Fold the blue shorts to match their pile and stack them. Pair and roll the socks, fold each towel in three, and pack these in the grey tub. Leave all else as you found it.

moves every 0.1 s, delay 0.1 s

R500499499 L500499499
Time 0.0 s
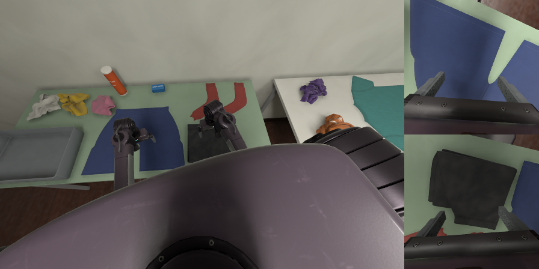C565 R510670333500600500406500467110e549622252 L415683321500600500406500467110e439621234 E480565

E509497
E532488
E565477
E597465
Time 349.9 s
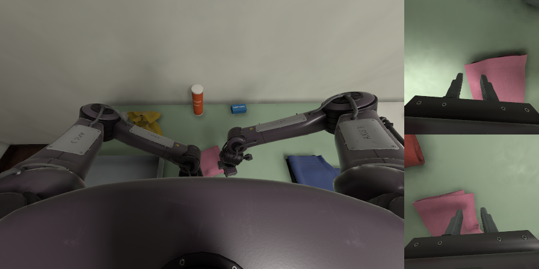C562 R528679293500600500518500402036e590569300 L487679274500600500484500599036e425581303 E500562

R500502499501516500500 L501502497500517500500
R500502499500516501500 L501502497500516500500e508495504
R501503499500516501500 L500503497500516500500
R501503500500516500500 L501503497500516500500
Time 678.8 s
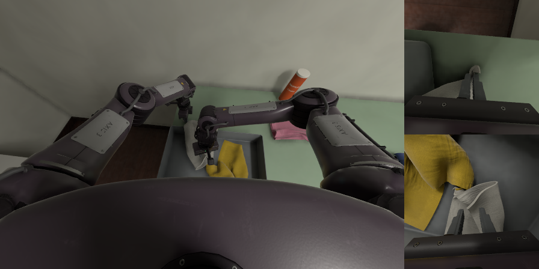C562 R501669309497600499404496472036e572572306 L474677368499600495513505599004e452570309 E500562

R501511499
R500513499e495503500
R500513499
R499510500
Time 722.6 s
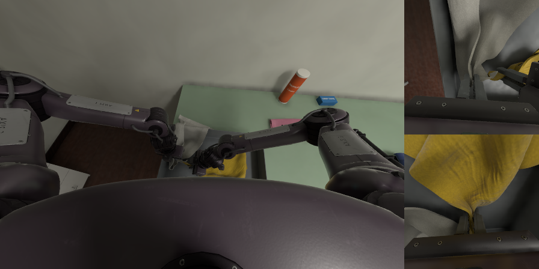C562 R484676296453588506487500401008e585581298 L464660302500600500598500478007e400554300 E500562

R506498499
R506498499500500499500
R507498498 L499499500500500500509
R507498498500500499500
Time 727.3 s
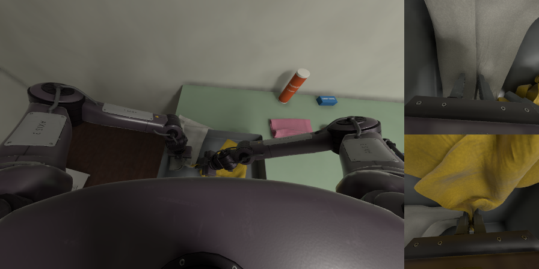C562 R491674295440580508487500401008e598579290 L472676306500600500600500490026e410565304 E500562

L500504499
hold
hold
L500500499501500500496
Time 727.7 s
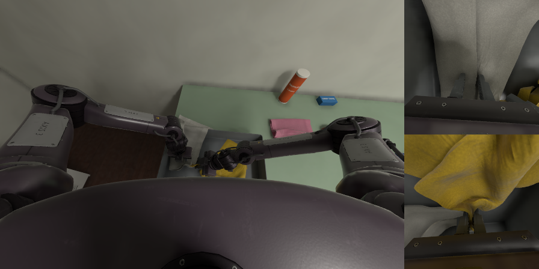C562 R491674295440580508487500401008e598579290 L472678306500600500600500490026e411566304 E500562

hold
hold
hold
L500500499500500500496
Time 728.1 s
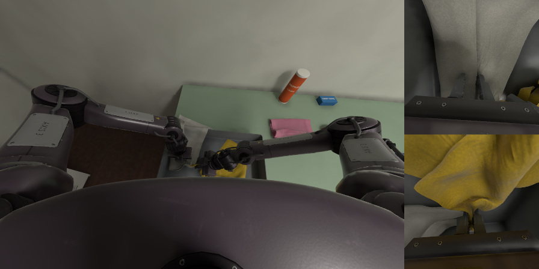C562 R491674295440580508487500401008e598579290 L472678306500600501600500490022e411566304 E500562

hold
L499500498500500500496
hold
L500499499500500500496
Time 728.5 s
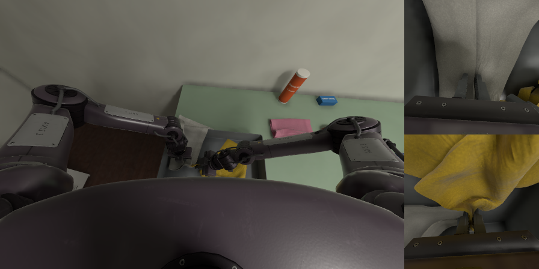C562 R491674295440580508487500401008e598579290 L472678306500600501600500490015e411566304 E500562

L500499499
L500500499500500500497
hold
L500500499500500500497
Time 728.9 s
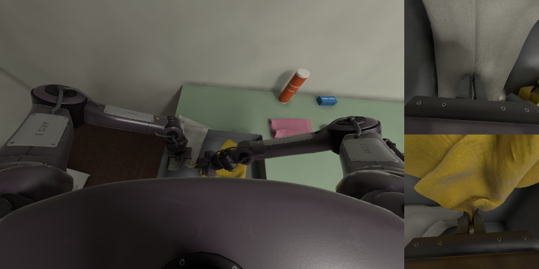C562 R491674295440580508487500401008e598579290 L472678306500600500600500490009e411566304 E500562

hold
L500500499500500500497
hold
hold
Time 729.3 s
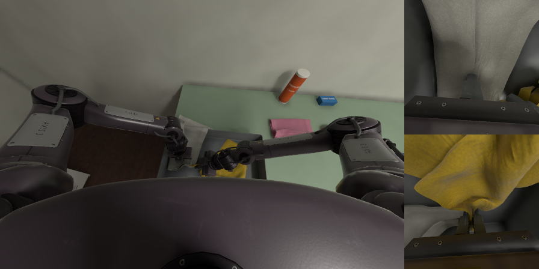C562 R491674295440580508487500401008e598579290 L472678306500600500600500490000e411566304 E500562

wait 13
L499499500
L498497500
L498495499
L498494499
L498494500
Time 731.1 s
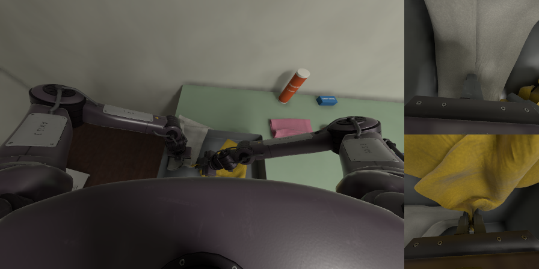C562 R491674295440580508487500401008e598579290 L472676306500600500600500490000e410565304 E500562

L498494500
L498494500
L498496499
L499498499
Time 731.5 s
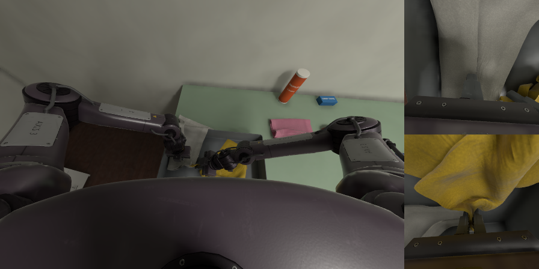C562 R491674295440580508487500401008e598579290 L471674306500600500600500490000e408564303 E500562

hold
L500499499
L500494499500498500500
L499489498500495500500
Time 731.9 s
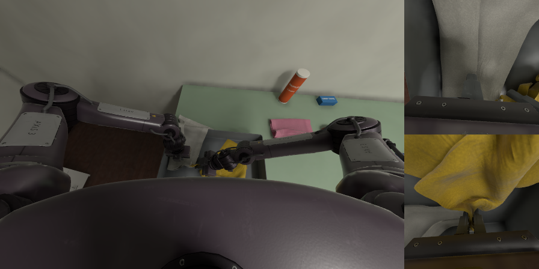C562 R491674295440580508487500401008e598579290 L471673306500600500600500491000e408563303 E500562

L498486497500492500500
L497485495500490500500
L495489494500489500500
L494496493500488500500
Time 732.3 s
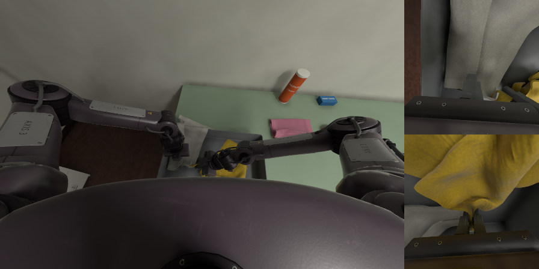C562 R491674295440580508487500401008e598579290 L469667305500600500600500506000e405562302 E500562

L492500490500487500500
L490501487500487500500
L488501484500486500500
L486502484500486500500
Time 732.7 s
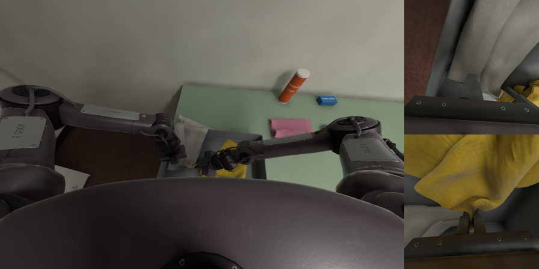C562 R491674295440580508487500401008e598579290 L465668300500600500597500526000e400563298 E500562

L488502485500489500500
L491502489500492500500
L496501494
L499500497500499500500
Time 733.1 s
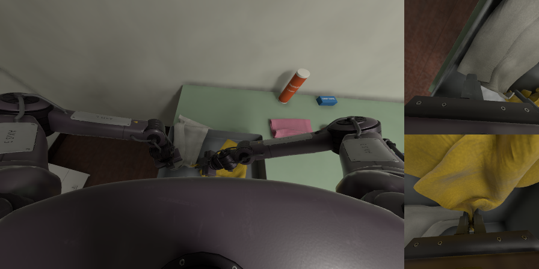C562 R491674295440580508487500401008e599579290 L461669295500600500592500538000e396564295 E500562

hold
hold
hold
L501501500500498500500
L501504500500497500500
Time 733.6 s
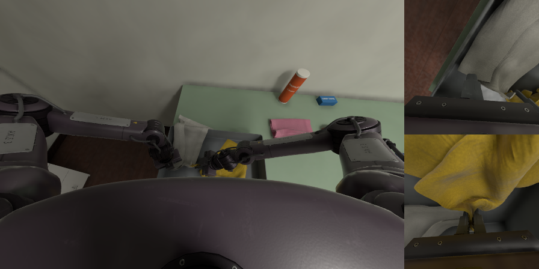C562 R491674295440580508487500401008e598579290 L461669295500600500592500539000e396564295 E500562

L501505500500496500500
L501505500500496500500
L502505500500496500500
L502505499500496500500
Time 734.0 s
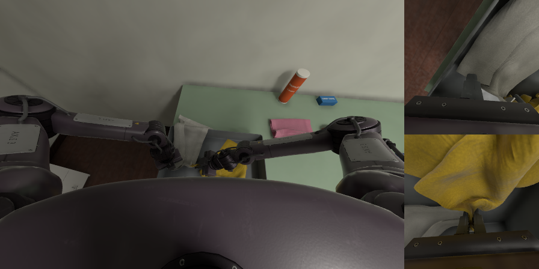C562 R491674295440580508487500401008e598579290 L462671296500600500590500545000e396566295 E500562

L501505499500496500500
L501505500500496501500
L501505500500496501500
L501505500500496500500
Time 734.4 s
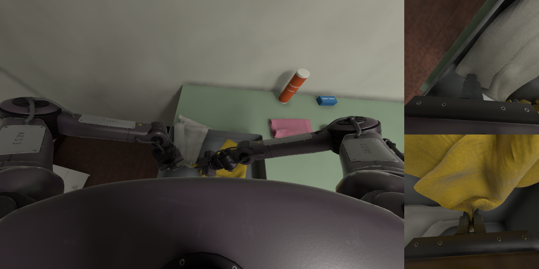C562 R491674295440580508487500401008e598579290 L462674296499600500587501550000e398568296 E500562

L501505500500496500500e503501502
L501505499500496500500
L502505499500496500500
L501505500500496500500
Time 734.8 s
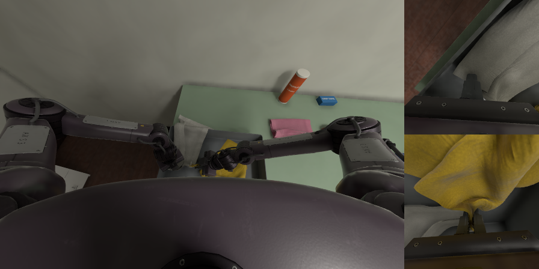C562 R491674295440580508487500401008e598579290 L463677296500600499583501555000e399569296 E500562

L501504501501496500500
L501504500501496500500
L501505499500496500500
L501504499
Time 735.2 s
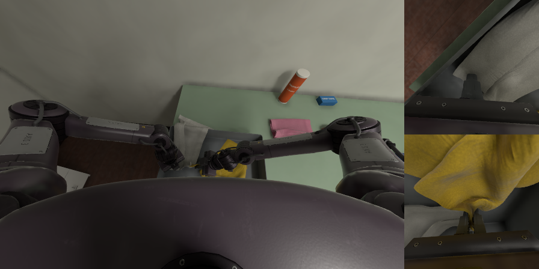C562 R491674295440580508487500401008e598580290 L463678296499600500580501560000e399571296 E500562

L500499499500501500500
hold
hold
hold
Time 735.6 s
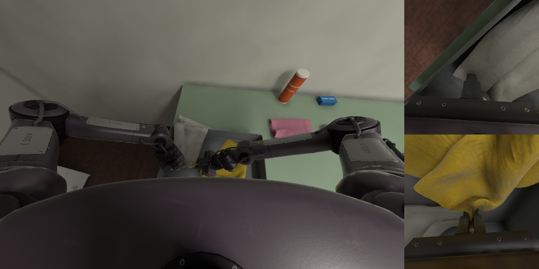C562 R491674295440580508487500401008e598580290 L463678296499600500580501560000e399570296 E500562

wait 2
L500500499500501500500
L500501499
hold
L500502499
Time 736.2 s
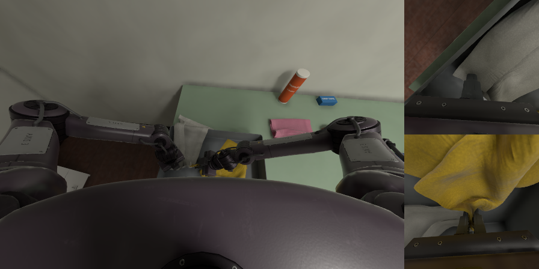C562 R491674295440580508487500401008e598579290 L463678296499600500581501559000e399570296 E500562

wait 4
R501500499
R503500499500500499500 L500502499
R504500498500500497500
R505500498500500497500
